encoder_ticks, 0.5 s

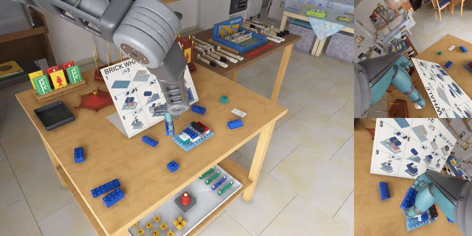R joints 64 67 -120 95 -35 10 90, 387 -325 92, 0 0 -100, 54 84 0, 61, tips 15 5 125, 23 81 125, 6 81 126, -10 41 61. L joints 69 17 -84 112 34 -97 88, 458 -51 379, 0 0 -100, -100 0 0, 96, tips 15 12 123, 21 -106 124, 4 -106 125, -13 -107 122. Torso joints 538. Base. Camera -96 -931 747, 51 59 -62, 76 -65 0
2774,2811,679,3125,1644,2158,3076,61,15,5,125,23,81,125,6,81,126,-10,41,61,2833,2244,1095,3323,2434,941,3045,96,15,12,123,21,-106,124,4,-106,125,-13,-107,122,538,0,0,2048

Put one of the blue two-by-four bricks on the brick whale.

2740,2636,804,2753,1657,2586,2817,46,14,10,124,24,79,125,6,79,125,-10,41,61,2832,2244,1095,3323,2434,942,3045,96,15,12,123,21,-106,124,4,-106,125,-13,-107,122,538,0,0,2048
